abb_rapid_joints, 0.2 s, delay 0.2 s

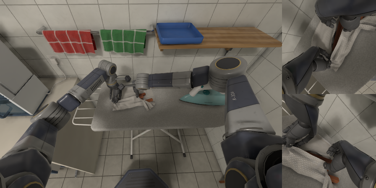R joints 13 89 -113 77 -125 51 -105, 587 -6 933, 0 0 -100, 99 16 0, 33, tips 15 23 124, 21 71 125, 4 71 125, -12 71 122, -28 73 110. L joints 18 64 -66 59 56 -94 16, 537 124 920, -56 19 -81, -77 25 59, 0, tips 16 -56 120, 21 -68 125, 5 -40 122, -13 -53 122, -28 -55 109. Torso joints 638. Base. Camera 112 -5 1494, 64 -4 -77, -7 -100 0
T_ROB_R: MoveAbsJ [13.1,88.7,-113.1,77.1,-125.3,50.6,-104.9], vmax, fine, tool0;
T_ROB_R: g_MoveTo 32.7;
T_ROB_R: Set_thumb [15.3,22.9,124.3];
T_ROB_R: Set_index [21.2,70.5,125.5];
T_ROB_R: Set_middle [4.3,70.7,125.3];
T_ROB_R: Set_ring [-12.5,71.1,121.5];
T_ROB_R: Set_little [-28.1,73.0,109.6];
T_ROB_L: MoveAbsJ [17.8,64.3,-66.5,58.8,55.6,-93.7,15.7], vmax, fine, tool0;
T_ROB_L: g_MoveTo 0.0;
T_ROB_L: Set_thumb [16.3,-55.6,120.4];
T_ROB_L: Set_index [21.2,-67.6,125.0];
T_ROB_L: Set_middle [4.6,-40.4,121.6];
T_ROB_L: Set_ring [-12.5,-52.7,121.6];
T_ROB_L: Set_little [-27.7,-54.5,109.1];
Set_torso [637.5];
Set_base [0.0,0.0,0.0];

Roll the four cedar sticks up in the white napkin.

T_ROB_R: MoveAbsJ [14.7,90.7,-112.3,81.1,-125.5,55.0,-100.0], vmax, fine, tool0;
T_ROB_R: g_MoveTo 32.8;
T_ROB_R: Set_thumb [15.3,23.2,124.4];
T_ROB_R: Set_index [21.1,70.6,125.5];
T_ROB_R: Set_middle [4.4,70.6,125.3];
T_ROB_R: Set_ring [-12.3,71.3,121.6];
T_ROB_R: Set_little [-27.6,72.4,109.7];
T_ROB_L: MoveAbsJ [17.9,63.9,-65.9,58.8,55.1,-94.0,19.2], vmax, fine, tool0;
T_ROB_L: Set_thumb [18.2,-71.1,111.1];
T_ROB_L: Set_index [20.2,-55.5,121.9];
T_ROB_L: Set_middle [4.7,-39.6,121.1];
T_ROB_L: Set_ring [-12.5,-52.6,121.6];
Set_base [-0.1,0.2,0.0];
